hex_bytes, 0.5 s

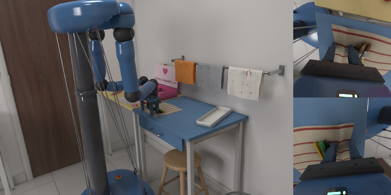R 15 628 1685, -1 100 1, -85 0 -52, 40. L -53 628 1801, -1 100 0, 85 1 52, 40. Base. Camera 1431, -2 29 96, 100 7 0

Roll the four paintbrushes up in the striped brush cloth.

8047F780080580A7FFB3F80A7FE80C7EB8047FFB42800800800
